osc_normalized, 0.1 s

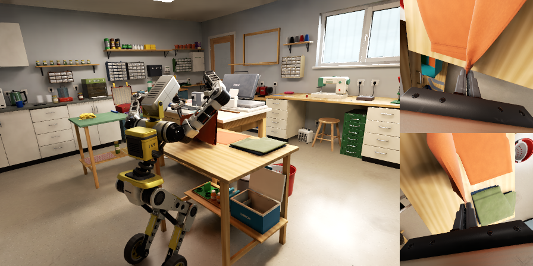R 396 -215 286, 17 -4 -98, 94 -29 17, 3. L 517 208 168, 23 -6 -97, -94 23 -24, 4. Base. Camera -891 -1073 549, 76 59 -27, 60 -80 -5

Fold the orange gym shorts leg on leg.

[0.045, -0.012, 0.006, 0.000, -0.009, 0.007, 1.00, 0.025, -0.005, 0.006, 0.000, 0.000, 0.000, 1.00, 0.000, 0.000, 0.000]
